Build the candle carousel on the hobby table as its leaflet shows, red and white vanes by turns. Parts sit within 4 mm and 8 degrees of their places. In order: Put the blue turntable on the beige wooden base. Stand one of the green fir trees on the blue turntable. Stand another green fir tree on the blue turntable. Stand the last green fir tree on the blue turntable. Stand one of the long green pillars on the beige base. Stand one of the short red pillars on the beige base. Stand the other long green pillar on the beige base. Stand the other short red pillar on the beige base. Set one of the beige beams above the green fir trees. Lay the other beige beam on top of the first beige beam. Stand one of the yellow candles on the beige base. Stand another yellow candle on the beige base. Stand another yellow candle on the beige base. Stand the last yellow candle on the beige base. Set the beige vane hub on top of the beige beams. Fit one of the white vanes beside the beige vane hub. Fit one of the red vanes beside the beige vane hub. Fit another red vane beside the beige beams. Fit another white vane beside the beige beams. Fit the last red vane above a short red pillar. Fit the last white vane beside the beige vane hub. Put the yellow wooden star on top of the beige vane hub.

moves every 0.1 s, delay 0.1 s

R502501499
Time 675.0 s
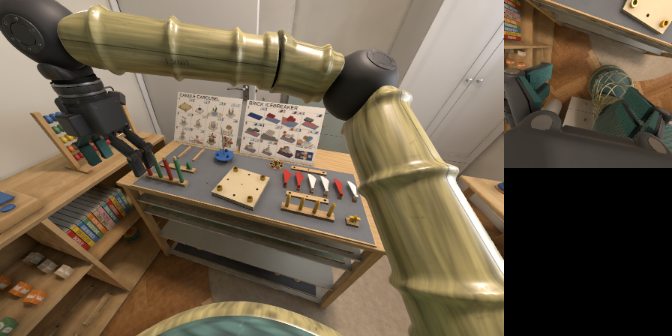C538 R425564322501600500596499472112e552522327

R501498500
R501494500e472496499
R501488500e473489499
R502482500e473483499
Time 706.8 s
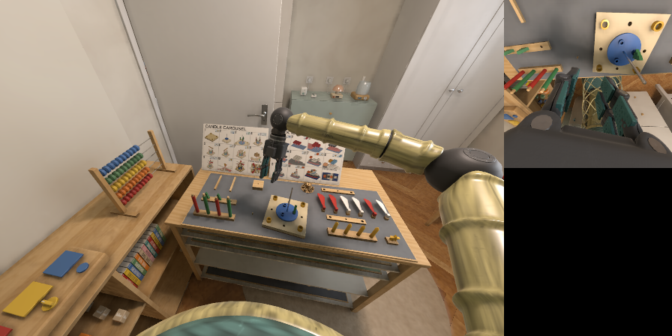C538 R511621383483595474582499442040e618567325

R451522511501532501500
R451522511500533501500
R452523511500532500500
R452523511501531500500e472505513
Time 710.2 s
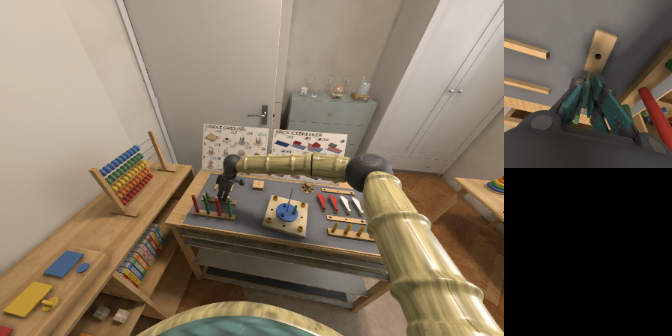C538 R457667395469595505484500401009e580582341

R508471500500499500500
R518467500500498500500
R533469500500496500500
R545477501499495500500
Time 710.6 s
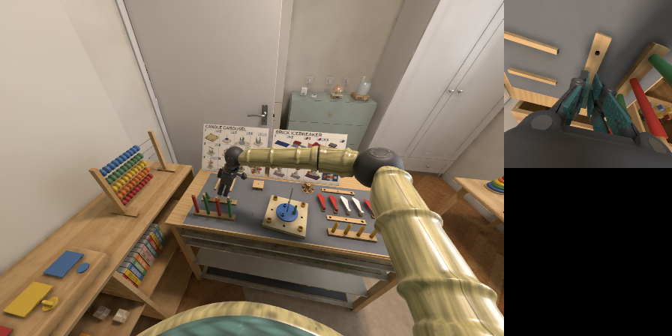C538 R461656395469595505485501401009e585575340

R551484502499494501500
R553490501500493501500
R554494501500492500500
R554496500500492500500
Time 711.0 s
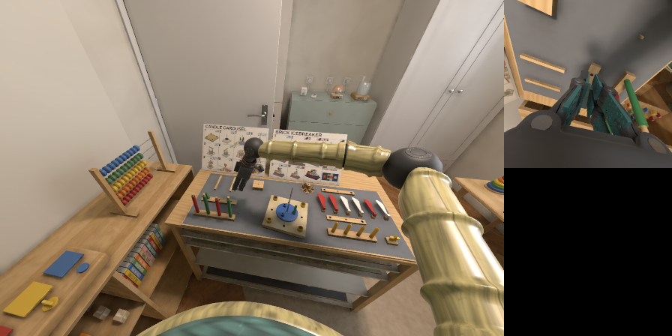C538 R482648396468595503494501400009e603573333

R554496499500492500500
R555496497500492500500
R554496494499492500500e538506476
R553497490499492500500
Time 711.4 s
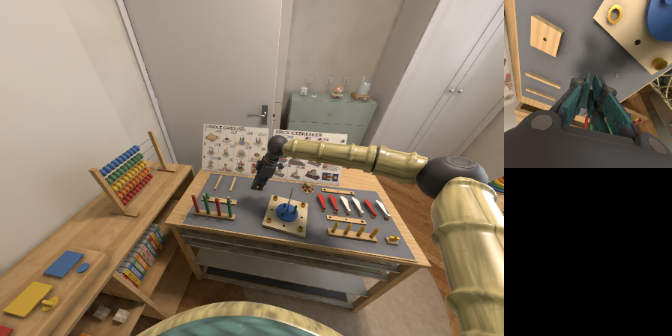C538 R506646395467594499506501400009e621573324

R552497486500493499500
R548498481500494500500
R543500477499495500500
R535505478499496500500
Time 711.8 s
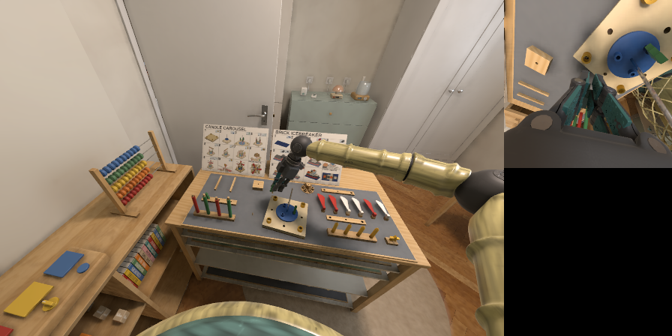C538 R526645391467594496515501401009e637575312

R526510483500497499500
R516514489500498499500
R507514495
R502510499
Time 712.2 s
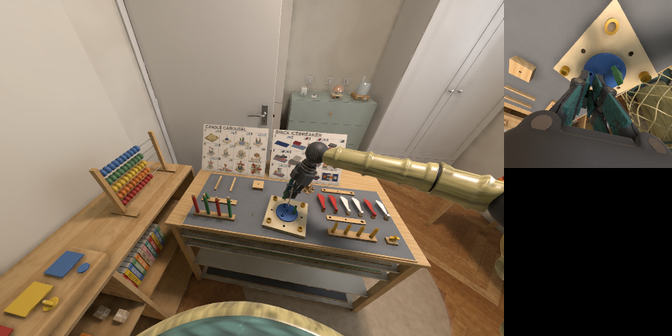C538 R541649382467594494521501402009e646577303

R500504500
hold
R499499500
hold
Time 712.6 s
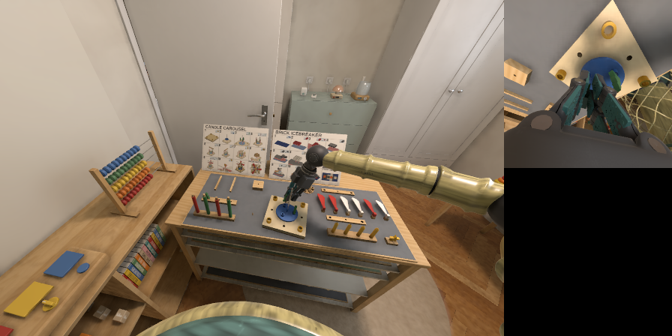C538 R541651382468594494521501402009e646578303

hold
R499503500
R499506501499500501500
R499509501
R499509500
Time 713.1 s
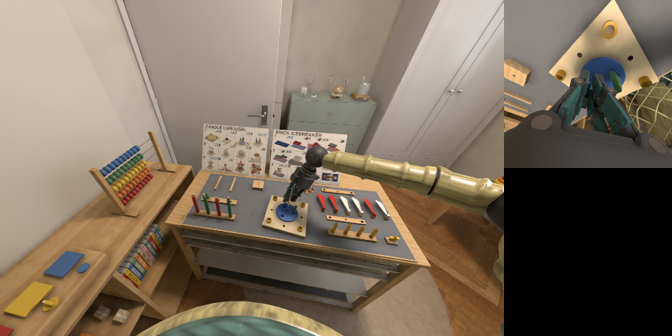C538 R541653382467594493521501402009e646579304

R499509499
R499508499e501508501
R499508500500500498500
R499507500500500497500
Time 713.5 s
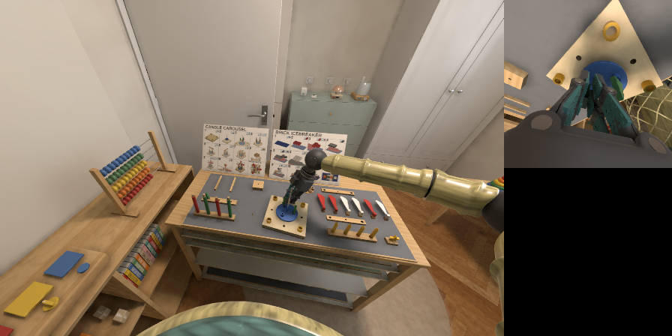C538 R541656382467594493521500402009e646581304

R498503500
hold
hold
hold
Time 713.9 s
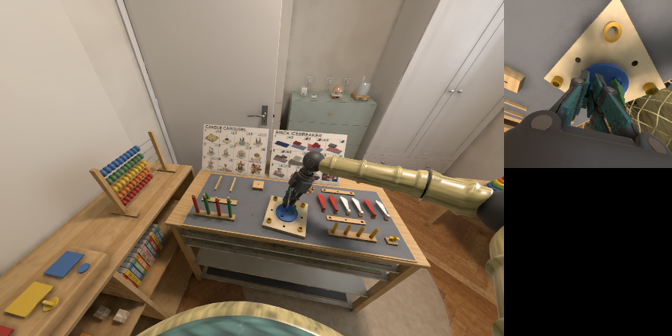C538 R540659382469595493521500402009e645582305

hold
hold
hold
hold
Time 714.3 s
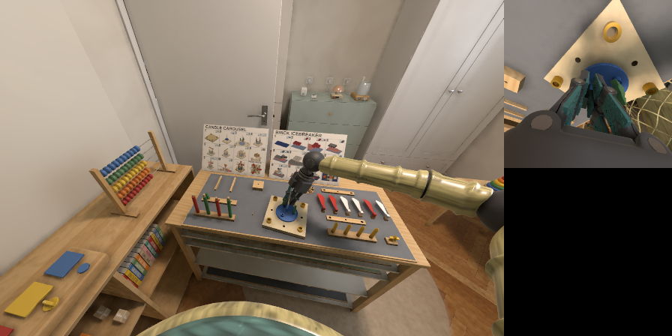C538 R540659382469595493521500402009e645582305

hold
hold
hold
hold
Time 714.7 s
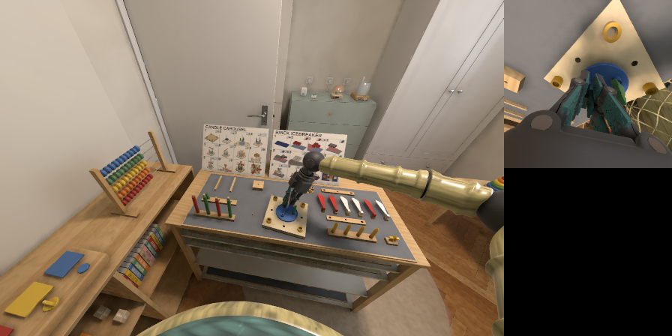C538 R540659382469595493521500402009e645582305

hold
hold
hold
hold
